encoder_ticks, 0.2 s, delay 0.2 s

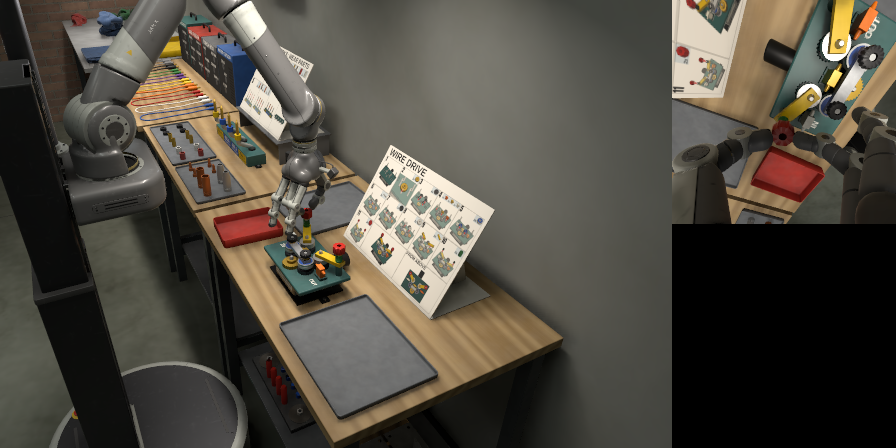R joints -21 36 -39 120 28 42 102, 505 -103 151, 0 0 -100, -93 -36 0, 23, tips 0 -25 158, 30 94 176, 0 21 161, -30 95 176. Torso joints 868. Base. Camera -5 -1231 863, 40 75 -52, 89 -46 1
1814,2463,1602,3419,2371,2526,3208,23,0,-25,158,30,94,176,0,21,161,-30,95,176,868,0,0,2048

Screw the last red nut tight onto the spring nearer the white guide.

1805,2468,1591,3418,2381,2531,3242,8,0,-17,154,30,94,176,0,6,153,-30,95,176,868,0,0,2048
